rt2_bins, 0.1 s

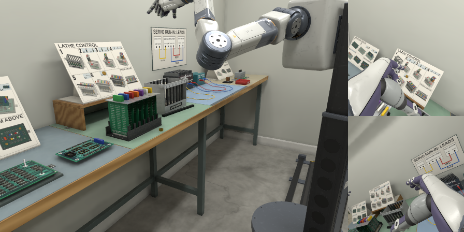R 469 -204 1232, 2 97 -23, 95 5 32, 96, tips 15 -12 123, 21 106 124, 4 106 125, -13 107 122, -28 104 102. L 500 476 1322, 80 -22 -56, -35 -93 -14, 72, tips 15 12 123, 16 -106 124, 6 -44 74, -10 -41 66, -21 -39 60. Base. Camera -468 1159 1216, 76 -58 -29, -61 -79 -1

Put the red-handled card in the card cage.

0 128 128 128 128 128 128 0 128 128 128 128 128 128 128 128 128 128 128 128 128 128 128 135 130 117 142 140 121 65 128 128 128 128 128 128 128 128 128 128 128 128 128 128 128 128 128 128
